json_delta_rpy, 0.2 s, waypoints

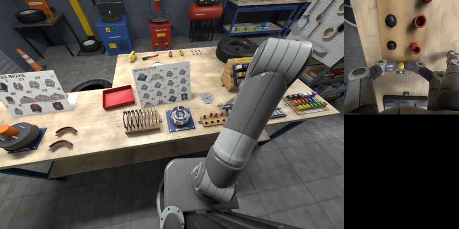R 486 -285 19, -1 0 -100, 99 12 -1, 14, tips 0 -21 157, 30 113 166, 0 16 159, -30 113 166. Camera 12 154 745, 58 -2 -82, -4 -100 0

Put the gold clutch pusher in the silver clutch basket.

{"arm": {"position": {"x": 0.1, "y": 0.0, "z": 0.9}, "grip": 0.00, "thumb": {"thumb_x": 0.0, "thumb_y": 1.8, "thumb_z": -1.1}, "index": {"index_x": 0.0, "index_y": -8.0, "index_z": 5.0}, "middle": {"middle_x": 0.0, "middle_y": -4.4, "middle_z": -1.8}, "ring": {"ring_x": 0.0, "ring_y": -8.0, "ring_z": 5.0}}}
